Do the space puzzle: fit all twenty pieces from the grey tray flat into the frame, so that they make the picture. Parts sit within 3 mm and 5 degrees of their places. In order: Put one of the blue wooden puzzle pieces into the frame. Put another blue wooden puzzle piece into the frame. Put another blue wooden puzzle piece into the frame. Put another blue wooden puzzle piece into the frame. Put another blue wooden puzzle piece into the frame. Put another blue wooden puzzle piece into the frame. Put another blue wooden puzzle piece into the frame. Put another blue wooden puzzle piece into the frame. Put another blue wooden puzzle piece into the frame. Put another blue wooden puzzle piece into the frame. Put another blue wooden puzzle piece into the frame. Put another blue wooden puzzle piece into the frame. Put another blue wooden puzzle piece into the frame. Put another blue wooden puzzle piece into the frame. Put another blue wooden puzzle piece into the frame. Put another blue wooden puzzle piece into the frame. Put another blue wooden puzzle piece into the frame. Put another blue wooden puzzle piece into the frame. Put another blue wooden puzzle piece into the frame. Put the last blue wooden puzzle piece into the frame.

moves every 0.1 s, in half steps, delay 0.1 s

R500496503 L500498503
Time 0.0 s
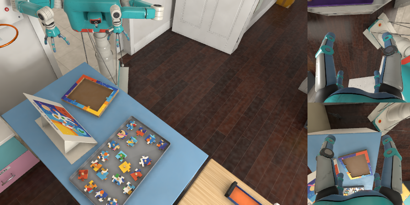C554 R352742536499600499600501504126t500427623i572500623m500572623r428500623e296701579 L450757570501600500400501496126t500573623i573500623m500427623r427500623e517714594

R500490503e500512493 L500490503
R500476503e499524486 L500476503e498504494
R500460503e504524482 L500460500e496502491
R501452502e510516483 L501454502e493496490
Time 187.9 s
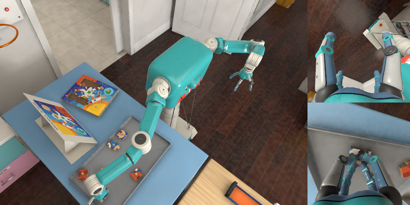C554 R447809316500600501469499595007t500490623i511500624m500510624r490500623e499748365 L658765482500600501436501424126t500573623i573500623m500427623r427500623e688737542

Ri487500493
hold
hold
R498488501
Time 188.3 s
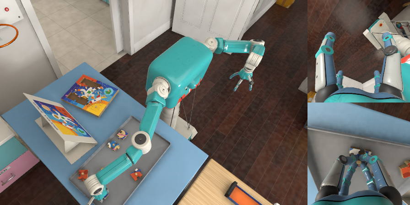C554 R447809316500600501469499595007t500490623i511500624m500510624r490500623e499748365 L658765482500600501436501424126t500573623i573500623m500427623r427500623e688737542

R498478501
R498462501e504494499
R500452503
R503450510
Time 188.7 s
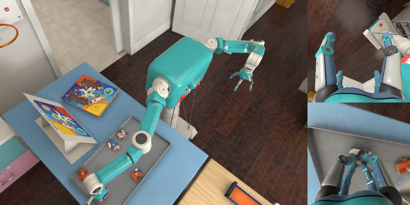C554 R446803316500600501469499595007t500490623i511500624m500510624r490500623e499747365 L658765482500600501436501424126t500573623i573500623m500427623r427500623e688737542

R505454524
R508466546500498500500
R510478569500496500500
R515486593500496500500
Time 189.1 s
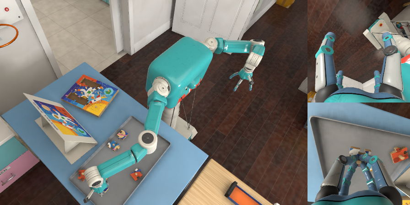C554 R448795323500600500469500595007t500490623i511500624m500510624r490500623e506743363 L658765482500600501436501424126t500573623i573500623m500427623r427500623e688737542

R515492610501496502500e568492495
R514496623503496500500e559484500
R513496628502496499500e546482502
R513496631502496499500e534486503
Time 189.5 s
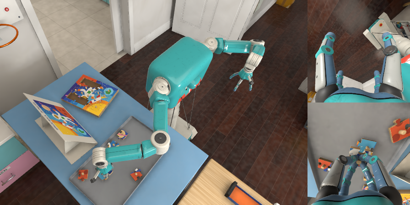C554 R452794347500600500466500594007t500490623i511500624m500510624r490500623e521740362 L658765482500600501436501424126t500573623i573500623m500427623r427500623e688737542

R510498631503494500500
R507498633
R506498631502496499500
R503496631502496499500
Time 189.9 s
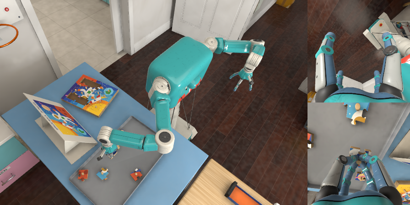C554 R455794374500600500463500593007t500490623i511500624m500510624r490500623e526738363 L658765482500600501436501424126t500573623i573500623m500427623r427500623e688737542

R500496630503494500500
R499496632
R497496630500496500500
R493496628500494500500
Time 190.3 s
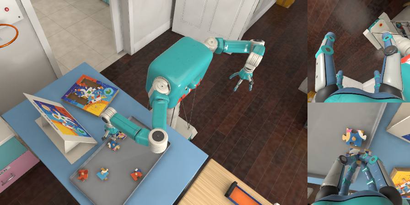C554 R456794402500600501460500592007t500490623i511500624m500510624r490500623e518736362 L658765482500600501436501424126t500573623i573500623m500427623r427500623e688737542

R490496630502494499500
R487498630502494499500
R486498628
R482496626502494499500
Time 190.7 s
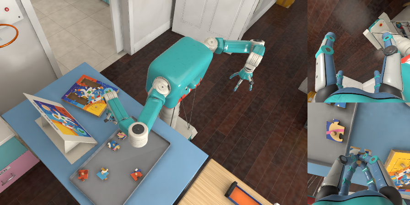C554 R454794430500600500456500590007t500490623i511500624m500510624r490500623e495731367 L658765482500600501436501424126t500573623i573500623m500427623r427500623e688737542

R481496627502494499500t500509495i487500492r511500494
R477496622501496502500
R477496615501496502500
R480496598
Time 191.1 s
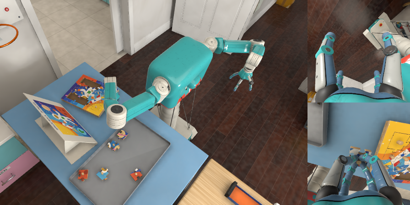C554 R451794457500600500453500588007t500490623i510500623m500510624r490500623e468721386 L657765482500600501436501424126t500573623i573500623m500427623r427500623e688737542

R481496583502496499500
R484496561
R487498544
R493498527501500502500
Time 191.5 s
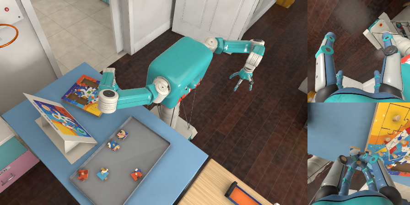C554 R447793473501600500451500587007t500490623i510500623m500510624r490500623e456715404 L657765482500600501436501424126t500573623i573500623m500427623r427500623e688737542

R496498515
hold
hold
hold
